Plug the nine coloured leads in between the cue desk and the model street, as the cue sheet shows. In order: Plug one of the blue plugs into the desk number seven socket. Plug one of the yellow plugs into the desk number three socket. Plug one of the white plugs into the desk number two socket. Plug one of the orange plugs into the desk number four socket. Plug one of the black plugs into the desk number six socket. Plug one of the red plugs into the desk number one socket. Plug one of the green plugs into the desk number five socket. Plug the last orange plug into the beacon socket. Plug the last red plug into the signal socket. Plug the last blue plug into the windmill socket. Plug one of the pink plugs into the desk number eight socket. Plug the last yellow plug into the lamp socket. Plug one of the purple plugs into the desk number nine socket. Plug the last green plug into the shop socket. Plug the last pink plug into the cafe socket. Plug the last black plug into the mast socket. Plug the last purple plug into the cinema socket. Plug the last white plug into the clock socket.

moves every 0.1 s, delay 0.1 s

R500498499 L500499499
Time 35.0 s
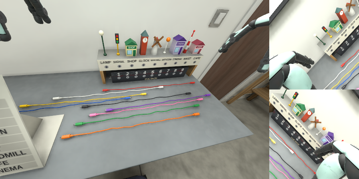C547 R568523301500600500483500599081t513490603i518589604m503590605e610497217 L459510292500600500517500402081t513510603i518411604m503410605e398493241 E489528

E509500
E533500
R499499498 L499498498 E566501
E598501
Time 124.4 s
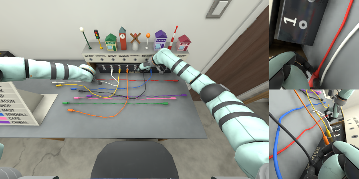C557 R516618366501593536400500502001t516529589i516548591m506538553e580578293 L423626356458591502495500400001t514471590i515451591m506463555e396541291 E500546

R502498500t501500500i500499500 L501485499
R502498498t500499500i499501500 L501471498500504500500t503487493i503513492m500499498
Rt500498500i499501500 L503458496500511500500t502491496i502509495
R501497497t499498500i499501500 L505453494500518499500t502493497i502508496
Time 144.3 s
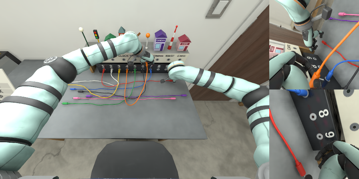C557 R566617349542591499501500600023t514515591i513564591m506536562e606567281 L520596359500594535400499502002t514473590i516454592m506462553e436555304 E500546

L499499503t503492497i501508496
Lt503493497i501507496
hold
hold
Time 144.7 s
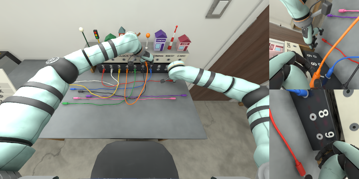C557 R566617349542591499501500600023t514515591i513564591m506536562e606567281 L519597361500593536400499502003t516474591i516454592m506462552e437555305 E500546

hold
hold
R499498499 L498498499
R498498499 L497498498
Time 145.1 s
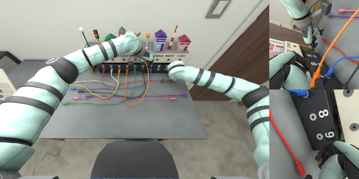C557 R566617349542591499501500600023t514515591i513564591m506536562e606567281 L519597361500593536400499502003t516474591i516454592m506462552e437555305 E500546

hold
hold
hold
R499498499
R499500499t500505500i500495501 L500497500501503499500
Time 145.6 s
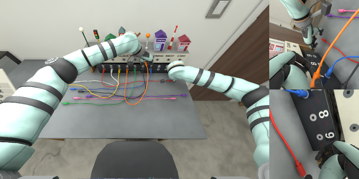C557 R565617349542591499501500600023t514515591i513564591m506536562e606567281 L519597361500593536400499502003t516474591i516454592m506462552e437555305 E500546

R500504499 L502495501504509499500t500491496i501508495
R501508498 L503495502504510499500
R500509498i501495500 L501497503502505499500t500490496i502509495
R500510499501500500500t501502500i501495500 L500498503t501488495i502510494
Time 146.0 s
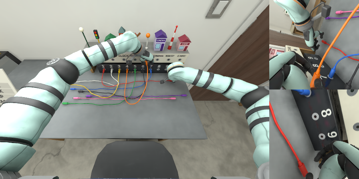C557 R566619349542591499501500600016t514519591i514560592m506536562e606568281 L520596362505592539401500512003t516474590i515454592m506462552e438557304 E500546

R499511499i501495500 L499498504t501491496i502508495
R499510498t501503500i501495500 L499498503
R500507499t500503500i500495500 L498498502
R500504500t500503500i500495500 L498499502t501490496i500510494
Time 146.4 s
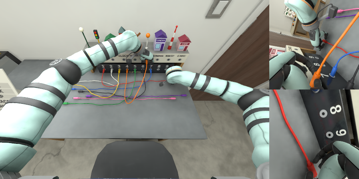C557 R566625349542591500501500600011t515521591i515554592m506536562e605571280 L520596364505592539401500513003t515473590i518454592m506462552e439557304 E500546

Rt500504500i500495500 L498499502t501488495i500512493
Ri500495500 L498499502t501488495i501511493
Rt500504500i500495500 L497499503
Rt500501499i500498499 L497500503t502486494i503513492
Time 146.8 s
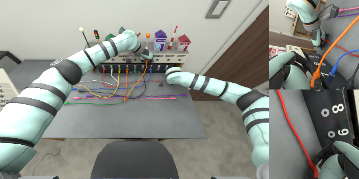C557 R566626349542591500501499600005t514525591i515549591m506536562e605571281 L520596365506592540401501513003t516473590i516454592m506462552e440557305 E500546

Rt501507496i502493496m500500498 L496500504t501484492i503514490
Rt502514493i503487492m500500497 L495499505t501483492i504516489
Rt502516492i503485491 L496499505t501483491i504517488
Rt502516492i503484490m500500497 L496499506
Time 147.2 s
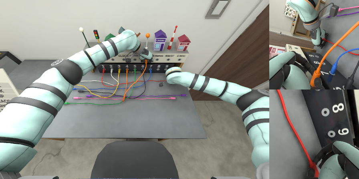C557 R566626350542591500501499600002t514527589i516547590m506536561e605571281 L519596366506592540401500513002t517472590i516453592m506462552e440557305 E500546

Rm500500497 L496499507
Rt502516492 L496498507
Rm500500497
Lt499485493i504518487
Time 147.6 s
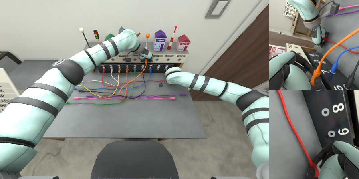C557 R566626350542591500501499600002t515527590i516547591m506536557e605572281 L519596367506592540401500513001t518471590i515453592m506462552e442557305 E500546

hold
Rm500500498
hold
hold
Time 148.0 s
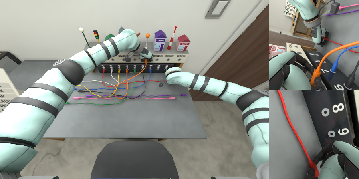C557 R566626350542591500501499600002t515527590i516547591m506536555e605572281 L519596368506592540401500513001t518471590i515452592m506462552e442557305 E500546

Rm500501499
hold
Lt498485493i504518486
hold
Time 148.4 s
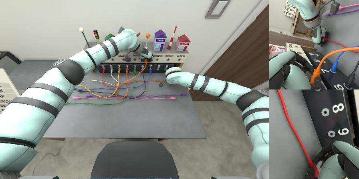C557 R566626350542591500501499600002t515527590i516547591m506537553e605572281 L519596368506592540401500513001t518471590i515452592m506462552e442557305 E500546

hold
L496498501t499490495i503513491
L496498499t500498499i501504498
L497498499500500500500t500501500i501500500
R499499499t502515492i503485491m500501499 L497498499t500502500i500499500
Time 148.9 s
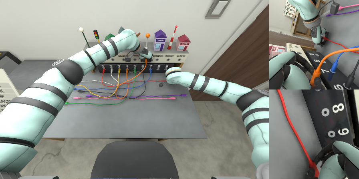C557 R566626349542591500501499600002t515527590i516547591m506537553e605571281 L519596367505592540401500513002t517472590i515451593m506462552e441557305 E500546

R498494499 L497496498t500502500i499499500
R496485499 L498492496t500503500i499499499
R490467498500500500500t502513494i503487492 L498484494t499507501i499493498m500501502
R482454496500499500500t501508497i502491495 L496478491t498511501i499486498m500501505
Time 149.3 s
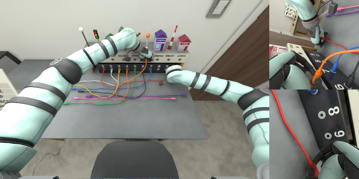C557 R565621349542591500501499600002t515528590i516547591m506538552e605570280 L519594366505592540401500513006t517474590i515449593m506462552e440556304 E500546

R475453496500492500500t501506498i502492496 L485479488500498500500t497510501
R471458496500484500500t501508496i501491494 L472485488500493500500i499493500m500500505
R468462496499479501500t502510496i498490493 L462489487500485500500t498502499m500500505e457488495
R465467497499475501500t503512495i499488492 L456492485500477500500m500500505
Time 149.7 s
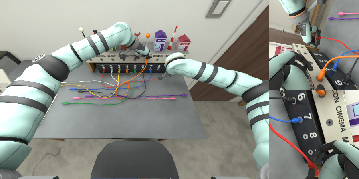C557 R554603348541591507484499599002t514527590i520546592m506538552e604563284 L510586362502591541400500504023t515485591i514436591m506463558e430552304 E500546

R461470496500474501500t503513494i500487491 L453494484499473500500
R457471496500474501500t503515493i503486490 L451495483499473500500
R454475496499474501500 L449497483500473500500
R451478496499474502500 L448498483499472500500
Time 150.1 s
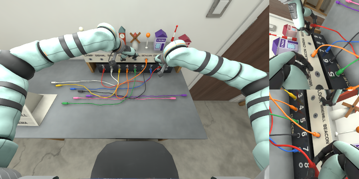C557 R536590347534591522447500585002t515527590i515547591m506538552e601558287 L489584355486591539406501465022t514485590i513436592m506463562e410545299 E500546

R448482496499474502500 L447499482499472500500
R446485496499474501500 L447499482499472501500
R444487496499475501500 L447500482499472501500
R444490495499476501500 L447502483500472501500
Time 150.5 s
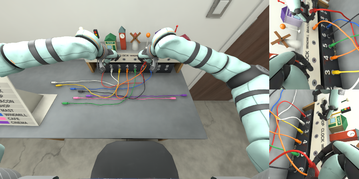C557 R512583347523592531419501558002t515528590i515547591m506538552e591556294 L466584348472591530429501430023t514485590i513436592m506463562e395540290 E500546

R444493495499476501500 L447503483500472501500
R444496496500476502500 L448504483499472501500
R444498496500477502500 L451505483499472501500
R446499496499479501500 L453506483499473502500
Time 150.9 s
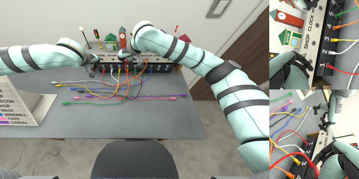C557 R487580346509593536403500525002t515528590i515547591m506538552e574556300 L442586341462591516464501407023t514485590i513436592m506463562e384537280 E500546

R458500497499483501500 L455508484499475501500
R472501497500489501500 L459511486499479501500
R486500498500495501500 L472510490499488501500
L484507493
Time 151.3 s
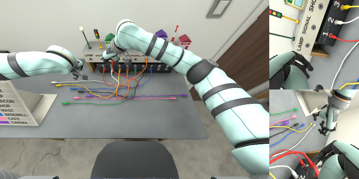C557 R470581345501593536400500503002t515528590i515547591m506538552e558557302 L423590335459591502496500400023t514485590i513436592m506463562e379535272 E500546

Rt502512494i503487491 L493503496500499501500
R502499499501500500500t501508497i502491494
Rt501505498i502493496
hold
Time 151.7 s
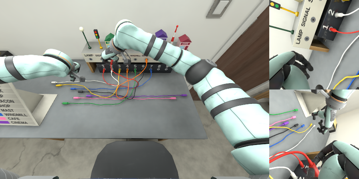C557 R470581346501593536400500502003t515527590i516547591m506538552e557557302 L420592334458591501498500400023t514485590i513436592m506463562e376535269 E500546

hold
hold
R502498498 L502498499
R503498499 L503498499
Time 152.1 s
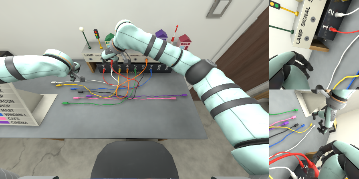C557 R470581345501593536400500502003t515527590i518547592m506538552e557557302 L420592334458591501498500400023t514485590i513436592m506463562e377535269 E500546

hold
hold
L501498499
hold
B500503500
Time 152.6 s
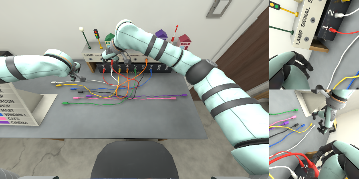C557 R470581346501593536400500502003t515527590i518547592m506538552e557557302 L421592334458591501498500400023t514485590i513436592m506463562e377535270 E500546

B500515500
B500530500
B500541500
B500544500
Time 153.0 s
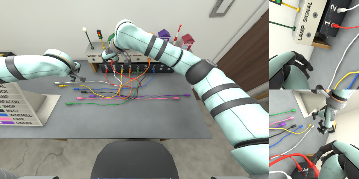C557 R469581346500593536400499502003t515526590i518547592m506538552e557557302 L420591334458591501498500400023t514485590i513436592m506463562e376535270 E500546

B500538500
B500524500
hold
hold
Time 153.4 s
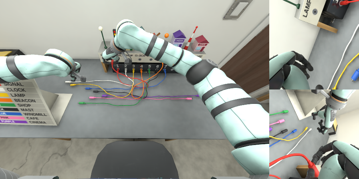C557 R472581346502593536400501503003t515526590i518547592m506538552e562557302 L422593334459591501498500400023t514485590i513436592m506463562e381535270 E500546

hold
R498499498
Rt502507498i499493495
hold
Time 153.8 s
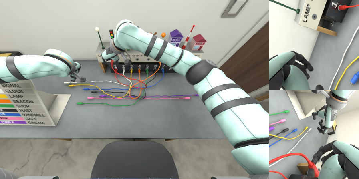C557 R470581345501593536400500502003t515526590i518547592m506538552e557557302 L420592334458591501498500400023t514485590i513436592m506463562e376535270 E500546

hold
hold
hold
hold
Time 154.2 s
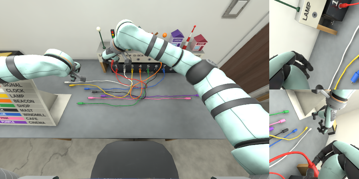C557 R470581346501593536400500502004t516526591i516546591m506538552e558557302 L421592334458591501498500400023t514485590i513436592m506463562e377535270 E500546

hold
hold
hold
hold
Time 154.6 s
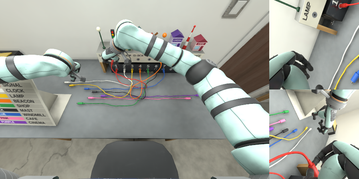C557 R470581346501593536400500502004t516526591i516546591m506538552e558557302 L421592334458591501498500400023t514485590i513436592m506463562e377535270 E500546

hold
hold
hold
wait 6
R501503507 L501499499
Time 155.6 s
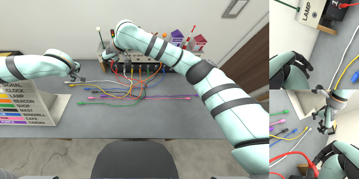C557 R470581346501593536400500502004t516526591i516546591m506538552e558557302 L421592334458591501498500400023t514485590i513436592m506463562e377535270 E500546

R501510517 L501501499
R500520524t501508496 L501508499
R500528528500500500500t501510495i502492495 L501515499
R501526521t501512495i502490494 L501523499
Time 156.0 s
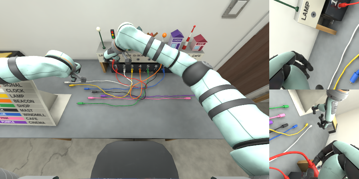C557 R470587353501593536400500502004t516526591i516546591m506538552e554559302 L421594334458591501498500400023t514485590i513436592m506463562e377536270 E500546

R501519512t501513494i502489493 L502530499
R501511506t501514493i501487491 L501534498
R501503503t502515492i502486490 L501535498
R501499502t502511495i501489493 L501528499
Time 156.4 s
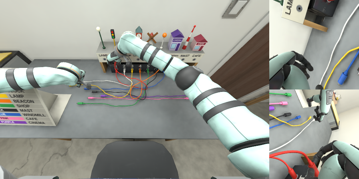C557 R470596360501593536400500502003t515527590i517547591m506538552e550563300 L421607333458591501498500400023t514485590i513436592m506463562e378543272 E500546

R501498502t501506498i500493496 L501518499
L501507499
L501500499
hold
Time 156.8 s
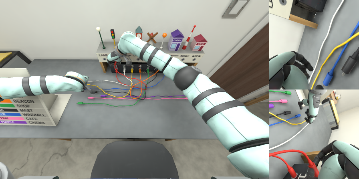C557 R470596361501593536400500502003t515527590i516547591m506538552e549563300 L421617333458591501498500400023t514485590i513436592m506463562e379549273 E500546

hold
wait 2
L500498499
hold
hold
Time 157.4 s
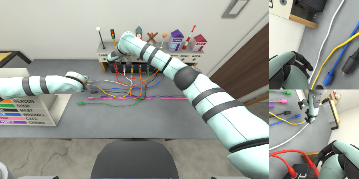C557 R470596361501593536400500502003t515526590i516547591m506538552e549563300 L421617334458591501498500400023t514485590i513436592m506463562e378549273 E500546

L501498499500500501500
hold
hold
R500497502498500500500 L501503499t500496501i500505500
R499496506497500500500t501508497 L501508498500499500500
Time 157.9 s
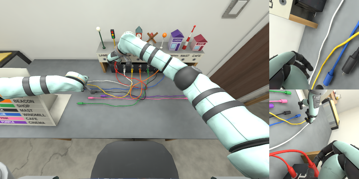C557 R470596361501593536400500502003t515526590i516547591m506538552e549563300 L421617334458591501498500400023t514485590i513436592m506463562e379549274 E500546

R499497506i502492495 L501509498t500496500i500505500
R501498505t501511495i502490494 L502509499500499500500t501497500i501505500
R502498502t501510496i502491495 L502510499i501505500
R502498501t500508497i500493496 L501511498t501498500i501505500
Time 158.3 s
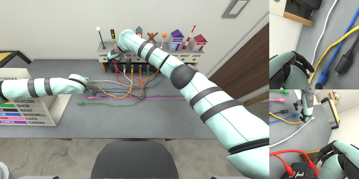C557 R470596364501594533400500502003t516526590i517546591m506538552e545560300 L421621333458591500499500400015t514480591i514442592m506463562e380552275 E500546

R502499501t500509496i500491494 L501509499t500498500i500505500e502503503
R502499501t500511495i500489493 L500506499t500497500i500505500
R503499502t501513494i502488492 L501502500t500496500i501505500
R503499503t501515493i502487491 L501502499t500496500i500505500
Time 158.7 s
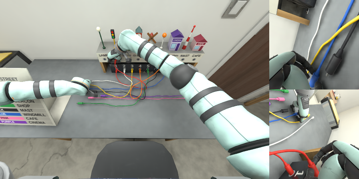C557 R470596365501594534400500502003t516526590i517546591m506538552e544560301 L421625334458591500499500400010t515478591i515447592m506463562e380553276 E500546

R503499504t502516492i503485490 Lt500496500i500505500
R504500505500500500500t502517492i503485489 Li500504501
R504499506 Lt500499499i500502499
R504499506t501516492 Lt501492496i501507496m500500498
